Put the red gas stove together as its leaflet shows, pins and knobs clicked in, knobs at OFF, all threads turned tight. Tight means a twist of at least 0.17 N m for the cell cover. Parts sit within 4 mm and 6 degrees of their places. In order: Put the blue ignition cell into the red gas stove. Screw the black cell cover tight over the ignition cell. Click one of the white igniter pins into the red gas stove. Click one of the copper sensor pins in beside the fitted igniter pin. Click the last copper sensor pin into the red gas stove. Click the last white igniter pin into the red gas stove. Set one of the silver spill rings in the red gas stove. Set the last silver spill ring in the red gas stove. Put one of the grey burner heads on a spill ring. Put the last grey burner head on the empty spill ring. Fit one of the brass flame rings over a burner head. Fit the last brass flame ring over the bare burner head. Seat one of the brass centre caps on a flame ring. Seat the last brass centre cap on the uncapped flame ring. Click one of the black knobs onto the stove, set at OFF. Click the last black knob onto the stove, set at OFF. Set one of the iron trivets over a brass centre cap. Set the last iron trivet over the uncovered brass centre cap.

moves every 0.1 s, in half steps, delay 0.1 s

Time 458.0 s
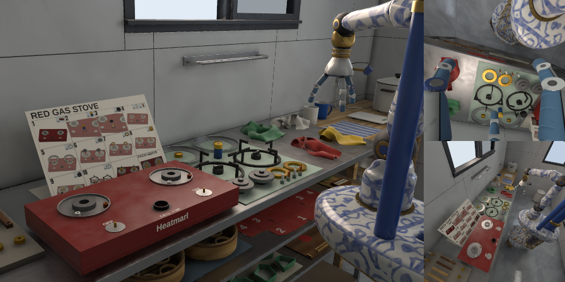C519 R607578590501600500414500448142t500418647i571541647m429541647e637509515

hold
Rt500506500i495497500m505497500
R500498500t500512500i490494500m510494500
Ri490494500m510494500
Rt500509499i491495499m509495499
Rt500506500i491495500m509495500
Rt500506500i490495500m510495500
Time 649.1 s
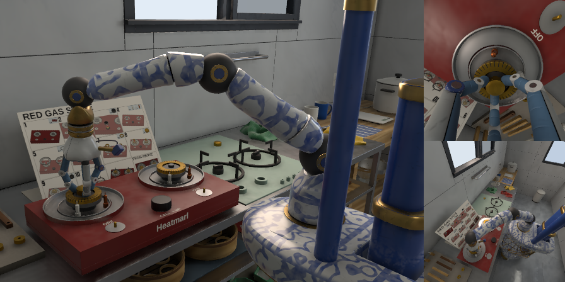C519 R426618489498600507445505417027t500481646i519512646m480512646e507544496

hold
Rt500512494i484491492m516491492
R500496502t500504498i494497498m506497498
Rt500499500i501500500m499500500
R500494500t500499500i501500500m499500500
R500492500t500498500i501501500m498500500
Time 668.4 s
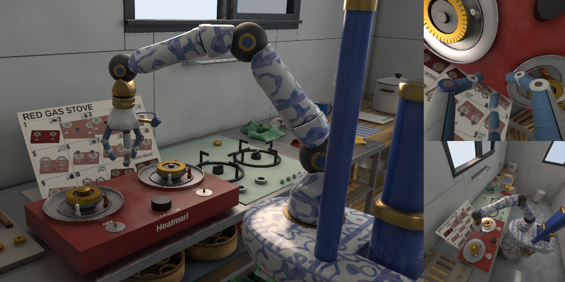C519 R448609525497600507438503422046t500469646i527516646m473515647e528525511

R552514596500508498500e525488528
R550514597500506500500e522492531
R548514599500506500500e520498531
R546512598500506500500
R544514598500508500500
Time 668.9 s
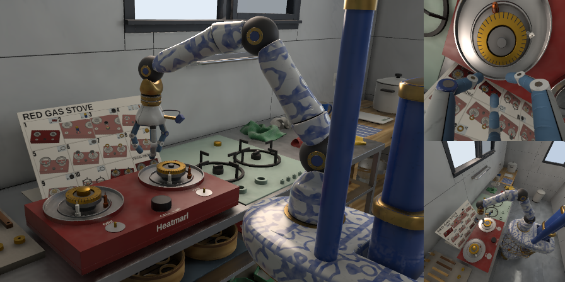C519 R461613551497600506433503426046t500469646i527516646m473515647e534523520

R542514600500508500500
R538514601500506500500
R537514603500506500500
R533514604500506500500
R526514603500506500500
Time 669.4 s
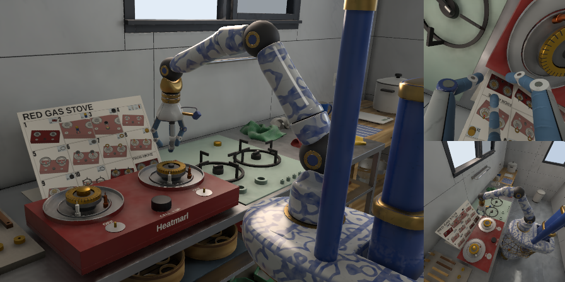C519 R472616579498600505429502430046t500469646i527516646m473515647e535528532

R522514604500508500500
R517516607500508502500
R509518608502506502500
R501522608502506500500
R490530603500506500500
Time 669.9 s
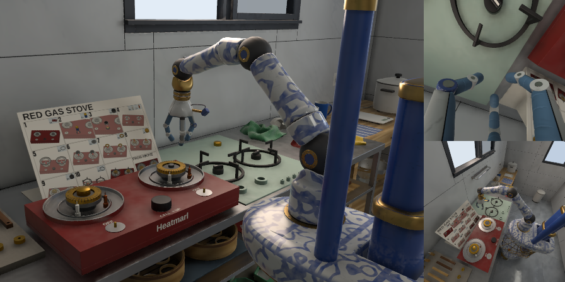C519 R476620605498600504425501434046t500469646i527516646m473515647e532539546

R481540597500506502500
R478548573502506502500
R480552546502506502500
R486542523502506500500
R494530511
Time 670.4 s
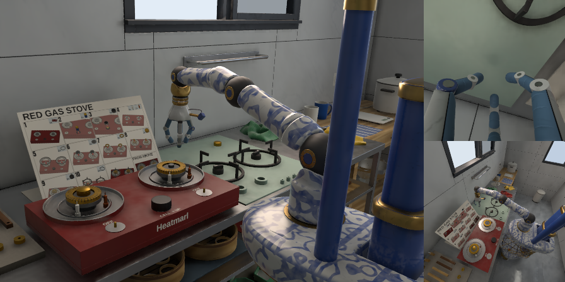C519 R472632628498600503421500439046t500469646i527516646m473515647e524575562

R496514503500502502500
R498504500500502502500
R500500500
hold
hold
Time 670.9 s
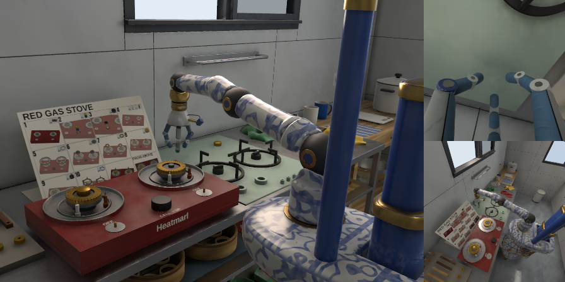C519 R472635628498600504420500441046t500469646i527516646m473515647e524576563

B500499500
B500494500
B500484500
B500473500
B500463500
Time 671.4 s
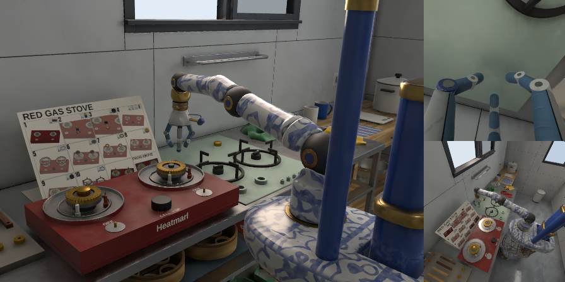C519 R474635631498600504420501441046t500469646i527516646m473515647e528576567

B499454500
B499448500
B499445500
B500445500
B500447500
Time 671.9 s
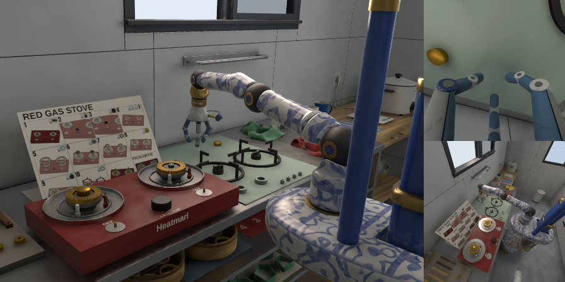C519 R493635651498600504420500441046t500469646i527516646m473515647e548576587

B499451500
B499457500
B500466500
B500477500
B500489500
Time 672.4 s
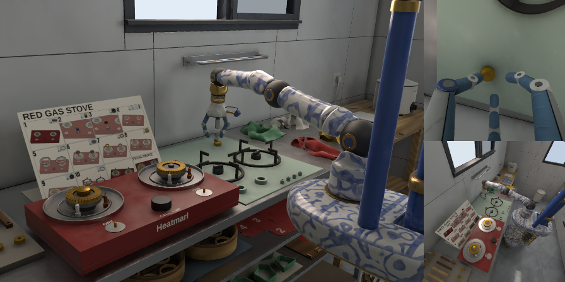C519 R509635668498600504420500441046t500469646i527516646m473515647e562576602

hold
hold
hold
hold
R502512502
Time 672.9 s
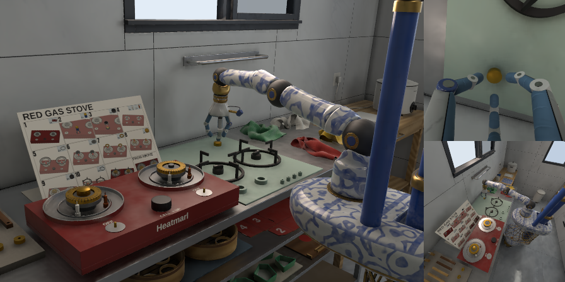C519 R510635668498600504420500441046t500469646i527516646m473515647e563576603

R502522502
R502528502498500502500
R502526502
R500520500500500500500
R500512500
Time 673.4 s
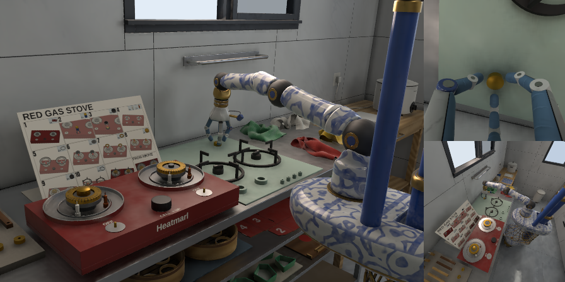C519 R511641669497600503420499441046t500469646i527516646m473515647e563576603

R500506500
hold
hold
hold
Rt500505500i496498500m505498500
R500500498
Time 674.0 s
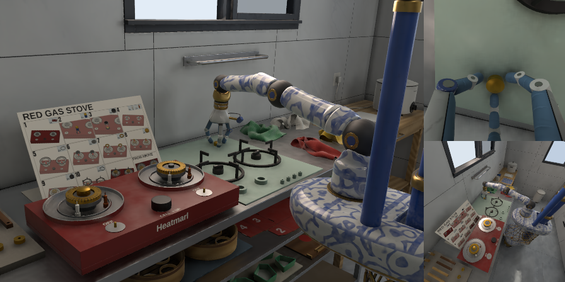C519 R511643669497600503420500441046t500469646i527516646m473515647e563577603

Ri496498500m505498500
Rt500505500i496498500m505497500
Rt500505500i496498500m504497500
Ri496498500m504497500
Rt500500501i496497500m501499500
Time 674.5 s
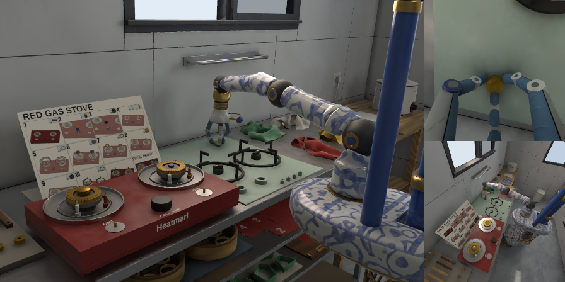C519 R511643669497600503420500441032t500477647i521513647m480512647e563576603

Rt500503499i497498499m504497498
Rt500510496i489493495m513492494
Rt500514493i485491492m517490491
R500492500t500513494m516491492
R500480498i486492493
R499470484
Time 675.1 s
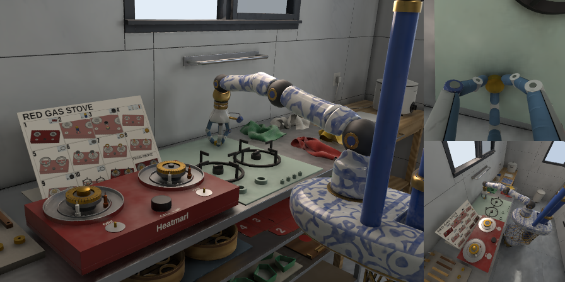C519 R511641669497600503420500441028t500478646i520511646m482512646e563575603

R500462464
R502458441t500513494i484491492m517489491
R504460420t500515493i482490490m519488489
R504462406t500517492i480489489m521486488
R503466400
